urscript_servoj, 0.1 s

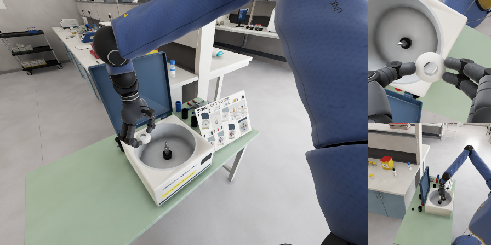R joints 123 12 -111 116 -67 26 52, 589 66 298, -5 -5 -100, -77 64 0, 49, tips 0 -36 160, 15 35 162, -15 36 162. Torso joints 633. Base. Head -11 40. Camera 140 -20 738, 75 -14 -65, -19 -98 0
servoj([2.1425, 0.2099, -1.9337, 2.0294, -1.1634, 0.4551, 0.9147])
rq_move(173)
set_thumb([0.000, -0.036, 0.160])
set_index([0.015, 0.035, 0.162])
set_middle([-0.015, 0.036, 0.162])
set_torso([0.633])
set_base([0.000, 0.000, 0.0000])
set_head([-0.1924, 0.6977])

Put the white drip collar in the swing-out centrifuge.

rq_move(197)
set_thumb([0.000, -0.033, 0.159])
set_index([0.015, 0.033, 0.161])
set_middle([-0.015, 0.032, 0.161])
set_base([0.029, -0.047, 0.0403])
set_head([-0.1898, 0.6981])
